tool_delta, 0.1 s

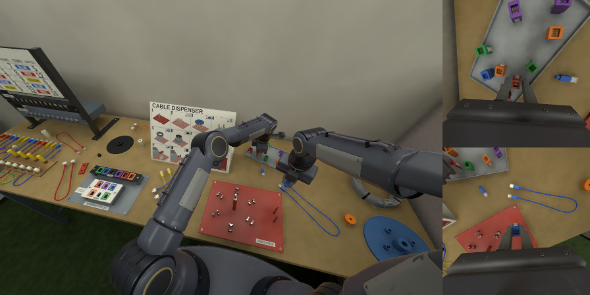R 244 525 318, 5 100 7, 82 0 -58, 16. L 197 659 576, 3 99 13, -7 14 -99, 25. Base. Camera 692, 0 73 68, 100 0 0

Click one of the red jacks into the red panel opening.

R500500500500500500484 L500500500500500500475
